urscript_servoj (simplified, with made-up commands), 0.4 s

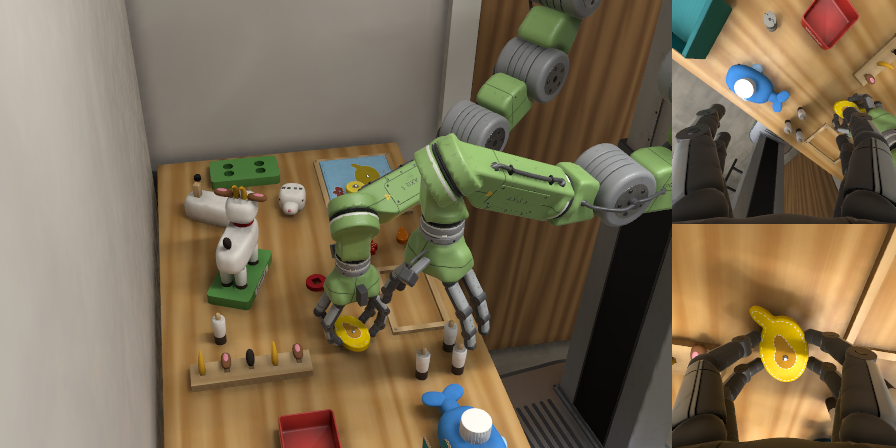R joints -26 25 29 37 144 111 -14, 567 34 32, 0 0 -100, -100 -5 0, 45, tips 18 -32 146, 18 30 146, -18 34 146, -18 -32 146. L joints 6 -8 96 30 109 161 -135, 514 242 250, -1 0 -100, 53 -85 0, 126, tips 18 74 147, 18 -74 147, -18 -74 147, -18 74 147. Torso joints 749. Base. Camera 938 1045 1115, -25 -75 -62, -95 32 0
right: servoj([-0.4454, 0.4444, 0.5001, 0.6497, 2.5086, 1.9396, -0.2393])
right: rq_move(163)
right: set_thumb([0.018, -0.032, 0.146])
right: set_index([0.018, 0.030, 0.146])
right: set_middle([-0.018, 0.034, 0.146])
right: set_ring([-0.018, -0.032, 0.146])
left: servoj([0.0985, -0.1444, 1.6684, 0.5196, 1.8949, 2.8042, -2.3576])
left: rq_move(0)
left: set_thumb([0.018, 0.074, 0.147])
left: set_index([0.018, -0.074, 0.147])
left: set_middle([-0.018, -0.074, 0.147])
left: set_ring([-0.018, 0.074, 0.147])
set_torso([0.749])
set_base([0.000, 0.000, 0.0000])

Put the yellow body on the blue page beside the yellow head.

right: servoj([-0.3004, 0.0278, 0.8767, 0.8909, 2.3300, 2.2512, -0.4999])
right: rq_move(193)
right: set_thumb([0.018, -0.019, 0.143])
right: set_index([0.018, 0.014, 0.142])
right: set_middle([-0.018, 0.013, 0.141])
right: set_ring([-0.018, -0.014, 0.141])
left: servoj([0.0990, -0.1434, 1.6669, 0.5198, 1.8955, 2.8036, -2.3576])
set_base([0.000, 0.000, -0.0002])
